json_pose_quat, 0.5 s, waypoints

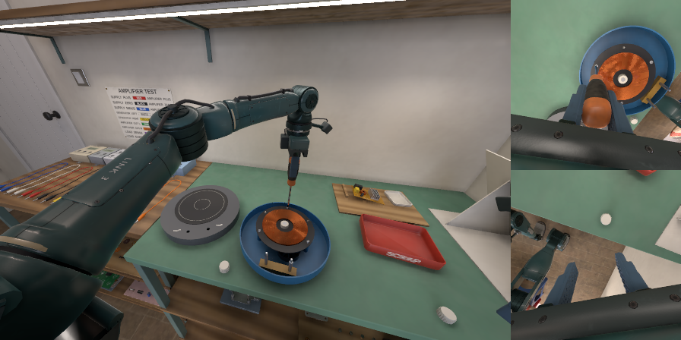R 367 -310 175, 0 -1 -100, 64 -77 0, 56. L 585 86 212, 0 1 -100, -95 -30 0, 29. Base. Camera 113 32 487, 80 30 -51, 35 -94 0
{"right": {"position": [0.367, -0.310, 0.175], "rotation": [0.004, 0.941, 0.338, -0.003], "gripper": 0.056}, "left": {"position": [0.585, 0.086, 0.212], "rotation": [0.004, -0.806, 0.591, 0.003], "gripper": 0.029}, "base": [0.000, 0.000, 0.000]}

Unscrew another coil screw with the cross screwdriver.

{"left": {"position": [0.583, 0.084, 0.209], "rotation": [0.004, -0.999, 0.040, 0.002], "gripper": 0.000}}
